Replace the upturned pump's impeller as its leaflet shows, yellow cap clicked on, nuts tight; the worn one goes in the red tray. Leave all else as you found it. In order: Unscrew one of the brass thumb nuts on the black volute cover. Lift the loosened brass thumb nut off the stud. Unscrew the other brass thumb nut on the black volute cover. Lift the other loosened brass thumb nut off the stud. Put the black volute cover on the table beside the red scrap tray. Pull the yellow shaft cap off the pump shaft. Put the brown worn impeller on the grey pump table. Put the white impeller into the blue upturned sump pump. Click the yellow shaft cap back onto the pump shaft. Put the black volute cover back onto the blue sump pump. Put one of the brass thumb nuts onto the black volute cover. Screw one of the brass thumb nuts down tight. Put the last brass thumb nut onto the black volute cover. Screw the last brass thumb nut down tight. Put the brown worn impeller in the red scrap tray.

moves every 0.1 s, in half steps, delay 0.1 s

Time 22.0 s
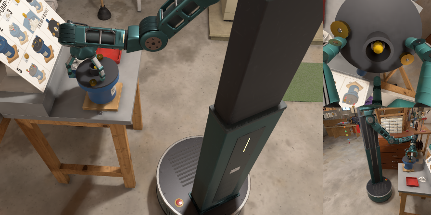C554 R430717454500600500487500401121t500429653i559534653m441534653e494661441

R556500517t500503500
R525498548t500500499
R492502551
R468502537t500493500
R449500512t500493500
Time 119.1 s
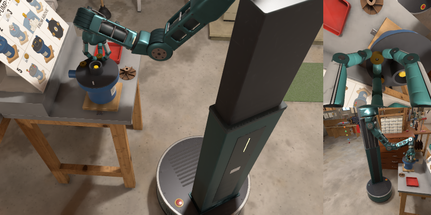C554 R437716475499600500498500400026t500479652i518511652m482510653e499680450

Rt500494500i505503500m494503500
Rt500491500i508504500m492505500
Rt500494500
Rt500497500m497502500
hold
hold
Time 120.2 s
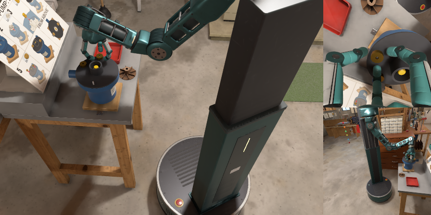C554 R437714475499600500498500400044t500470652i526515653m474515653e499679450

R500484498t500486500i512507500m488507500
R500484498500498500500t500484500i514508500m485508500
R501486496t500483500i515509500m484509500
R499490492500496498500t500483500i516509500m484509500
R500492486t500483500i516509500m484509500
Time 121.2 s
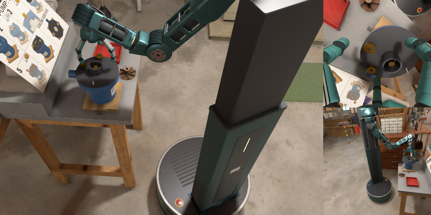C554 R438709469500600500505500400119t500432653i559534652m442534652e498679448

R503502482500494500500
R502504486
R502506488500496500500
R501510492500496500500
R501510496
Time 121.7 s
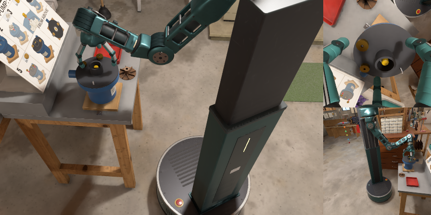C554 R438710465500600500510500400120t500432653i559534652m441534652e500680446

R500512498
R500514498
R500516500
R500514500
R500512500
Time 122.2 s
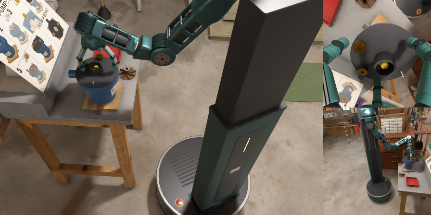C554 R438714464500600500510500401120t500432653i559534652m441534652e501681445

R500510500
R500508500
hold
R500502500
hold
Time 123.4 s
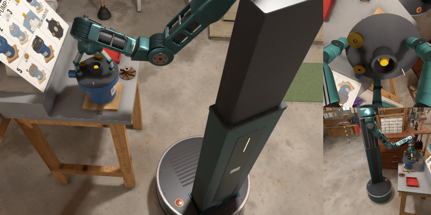C554 R435716461500600500511500401120t500431652i559534652m441534652e500680444

R545500485
R533500461t500506501
R513500441t500508501
R471500451t500510501
R439500478
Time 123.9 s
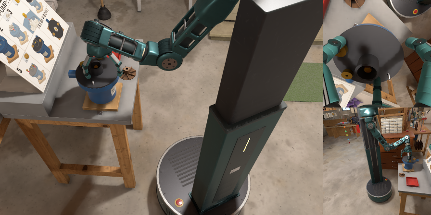C554 R444716455500600500510500401122t500429652i559534652m441534652e506684441

R448500520t500499500
R480500551500500500500
R514500553
R535498536
R551500512t500496499
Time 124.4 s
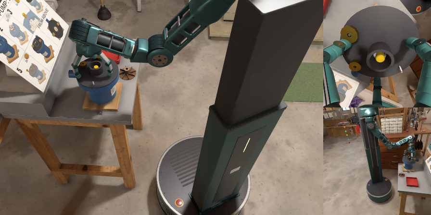C554 R434716459499600500512500401118t500435653i559534652m441534652e499680443

R553500488t500501500
R537500459
R511500441t500506501
R471502451t500507501
R441500478t500507501
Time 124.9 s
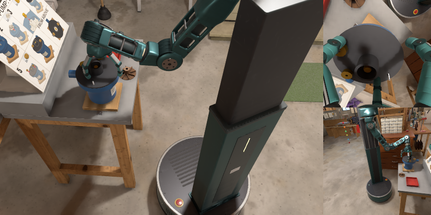C554 R444716455500600500510500401123t500427652i559534652m441534652e506684441

R444500520t500503501
R478502549t500500501
R512500551t500498500
R535498534
R551500512t500494499
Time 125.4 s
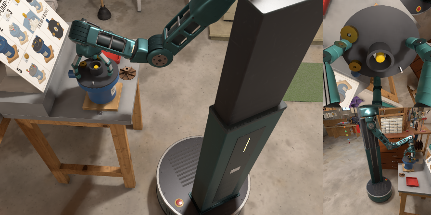C554 R434716459499600500512500401117t500436653i559534652m441534652e500680443

R554500488
R537500459
R511500441t500506500
R471500451t500507501
R441500477t500508501
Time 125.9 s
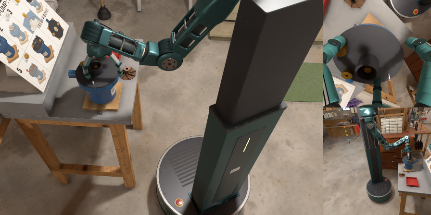C554 R444716455500600500510500401123t500427652i559534652m441534652e506684441

R445500518
R476502549t500499500
R512500551
R537500536
R551500512t500495499
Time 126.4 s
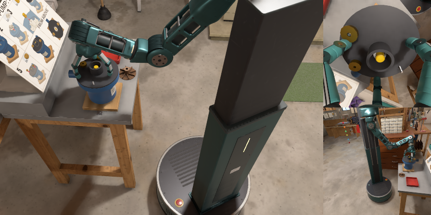C554 R434716459500600500512500401117t500436653i559534652m441534652e499680443

R554500494
R541500494t500503501
R519500505t500505501
R485502518
R458502524t500501500
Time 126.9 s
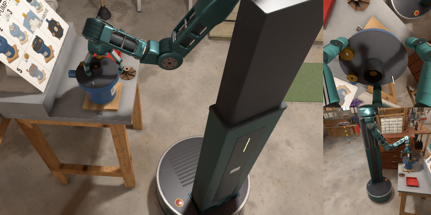C554 R444716461500600500511500401121t500431652i559534652m441534652e507685444

R465500519
hold
hold
hold
hold
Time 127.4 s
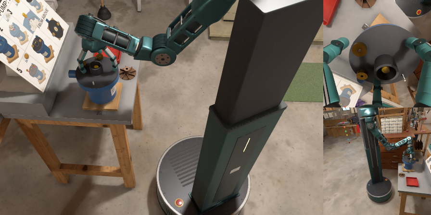C554 R438716465500600500511500401120t500432652i559534652m441534652e502682445

hold
R482500485
R472500473
R493500481
R525500496
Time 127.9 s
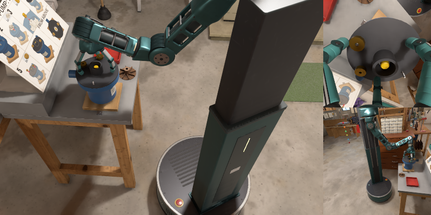C554 R435716462500600500511500401120t500432652i559534652m441534652e500680444

R543500497
R547500485
R535500461t500506501
R513500443t500508501
R472500449t500510501
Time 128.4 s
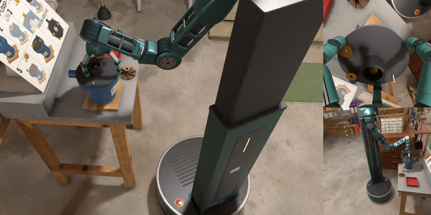C554 R443716459500600500510500401124t500426651i559534652m441534652e506684443

R439500476t500508501
R448500520t500500501
R480500551t500497500
R514500553
R535500536
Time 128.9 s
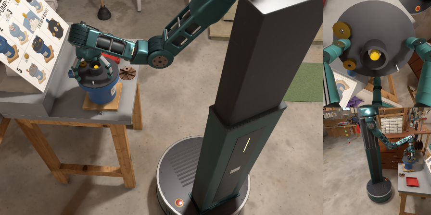C554 R434717456500600500511500401117t500435653i559534652m441534652e499680442

R551502512t500495499
R553500488
R537498459t500504501
R511500441t500507501
R471500451t500508501
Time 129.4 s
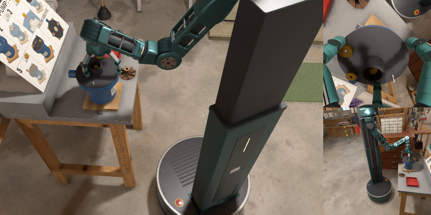C554 R443716458500600500511500401124t500425651i559534652m441534652e506684443

R439500478t500508501
R444500520t500503501
R478502549t500499500
R512500551
R535498536t500495499
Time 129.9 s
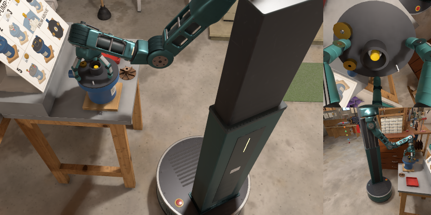C554 R434717456500600500511500401116t500437653i559534652m441534652e499680442

R551500512t500494499
R554500488
R537500459t500503501
R513500441t500506501
R471500451t500508502
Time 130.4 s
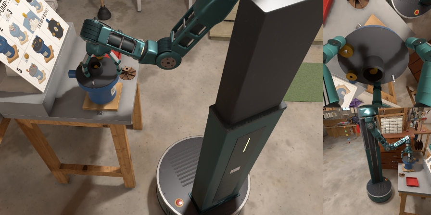C554 R443717459500600500511500401124t500425651i559534652m441534652e506684443

R439500476t500508501
R443500517t500503501
R478502549t500499500
R512500551
R535500536t500494499
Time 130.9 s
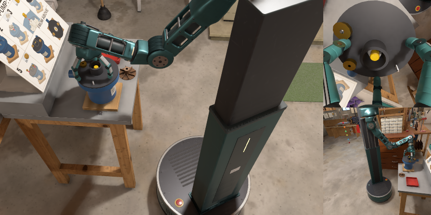C554 R434717456500600500511500401116t500437653i559534652m441534652e499680442

R551500512t500494499
R554500494
R541500494
R519500505t500505501
R485502520
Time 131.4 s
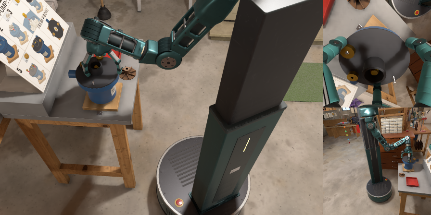C554 R443717461499600500511500401122t500429652i559534652m441534652e506684444

R458502524
R465500517
R487498506
hold
hold
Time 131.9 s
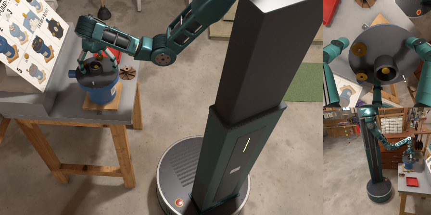C554 R438717465500600500511500401120t500432653i559534652m441534652e502682445

hold
hold
R482502485
R472500473
R495498483
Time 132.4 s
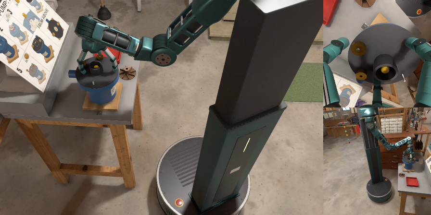C554 R437717463500600500511500401120t500432653i559534652m441534652e501681445

R525500498
R545502499
R549500485
R535500459
R509498441t500507501
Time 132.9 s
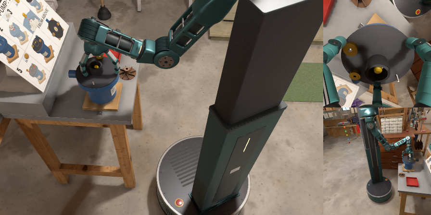C554 R442717461500600500511500401123t500427652i559534652m441534652e505684444

R469500451
R438500480
R448502522t500499500
R476500551
R512498553
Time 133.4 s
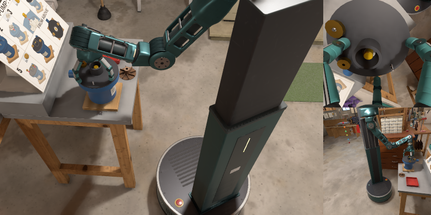C554 R435717454501600500511500401119t500433653i559534652m441534652e499680441

R536498538
R551500510
R554500490
R538500492
R515500506t500504500
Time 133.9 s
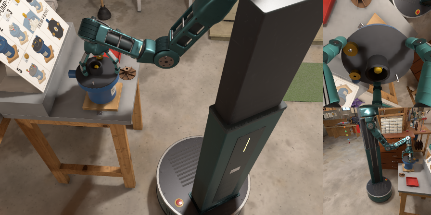C554 R442717461500600500511500401122t500428652i559534652m441534652e505684444

R483502520
R458500524
R465500517
R487500506t500499500
hold
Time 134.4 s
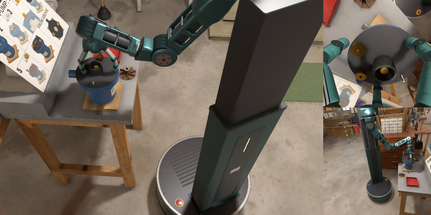C554 R438717465500600500511500401119t500432652i559534652m441534652e502682445

hold
hold
hold
R498498500
R500492500
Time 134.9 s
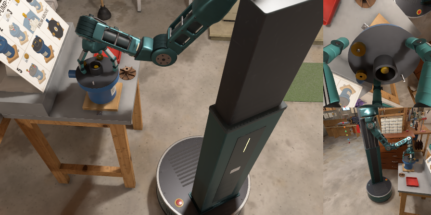C554 R438717464500600500511500401120t500432652i559534652m441534652e502682445

R500488500
R500488500
R500486500
R502486500t500503500i497498500m503498500
R500488500t500509500i492495500m508495500
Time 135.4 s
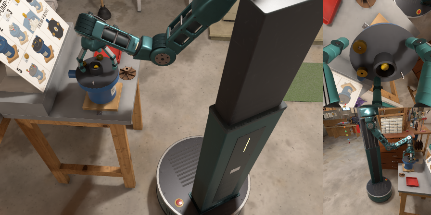C554 R438714464500600500511500401120t500432652i559534652m441534652e501681445

R500488500t500512500i489493500m511494500
R500488502500496500500i489493500m511494500
R499490504500492500500t500506500i489494500m511494500
R499492506500492500500t500504500i489494500m511494500
R499494508500492500500t500505500i489494500m511494500
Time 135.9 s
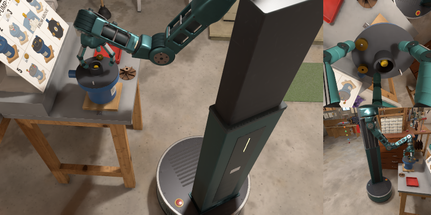C554 R438711465500600500514500401091t500444652i545526652m455526652e500681446

R500496510500492500500t500507500i490494500m499500500
R500496512500492500500t500510500i490494500
R500498514500490500500t500512500i490494500
R499500516500490500500t500512500i496498500
R499500516500490500500t500512500i496498500
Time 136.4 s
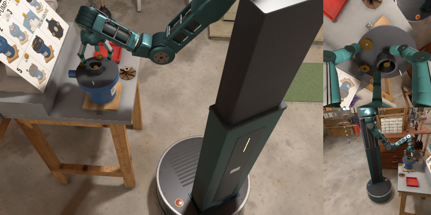C554 R437710467500600500521500402069t500456652i530517652m457525652e501681447

R498502516500490500500t500502500i499499500m502499500
R498502516500490500500t500508498i486492496m516491498
R499504516500490500500t500502500i499499500m502499500
R500504514500490502500t500504501m503498501
R500504512500490500500t500502501i505503502m503498501
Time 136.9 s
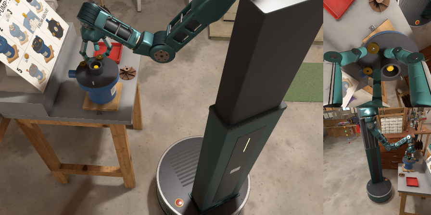C554 R437710472500600500530500405047t500469651i521512650m465520652e502681449

R498506510500490500500m510494500
R498508510500492500500t500501500m511494500
R501508506500492500500t500513496i485491494m514492495
R499508504500492500500t500500499i500500501m501499500
R500510502t500497501i503502501m500500501
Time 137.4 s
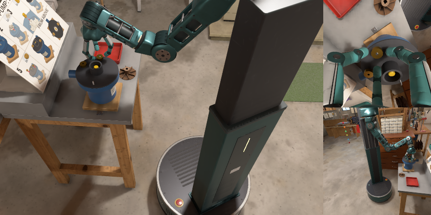C554 R437712474500600500538500408038t500474652i522513651m475515652e503682450

R500512502500498500500
R500512500
R500512500
R500510500
R500508500
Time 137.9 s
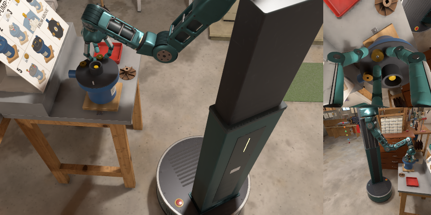C554 R437715475500600500541499409042t500471653i525515652m475515653e504683450

R502508500
R502506500
R500504500
R500504500
hold
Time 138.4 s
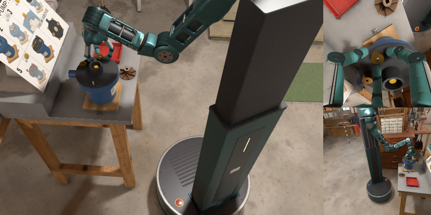C554 R437717475500600500541499409042t500471653i525515652m475515653e505683450

hold
Rt500503500i498499500m503499500
Rt500506500i496498500m504497500
Ri496498500m505497500
Rt500506500i496498500m505497500
Rt500505500i496498500m505497500
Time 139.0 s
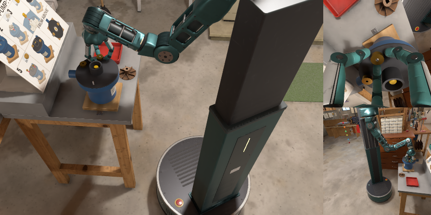C554 R437717475500600500541500409034t500476653i522513652m478513653e505683450

Rt500505500i496498500m505497500
Rt500506500i496497500m505497500
R500500500t500500499i496497500m500500499
Rt500508496i492495496m510494495
Rt500522488i475486484m527485483
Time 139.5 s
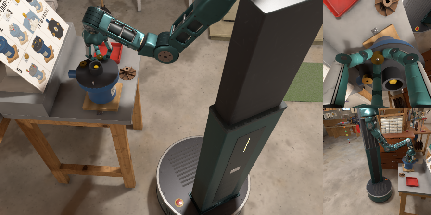C554 R437717475500600500541500409025t500480653i518510653m482510653e505683450

Rt500528484i468482476m534480475
hold
R500498500500504502500m532481476
R500498500500528500500
R500498500500554500500
R500498500500568500500i470483478
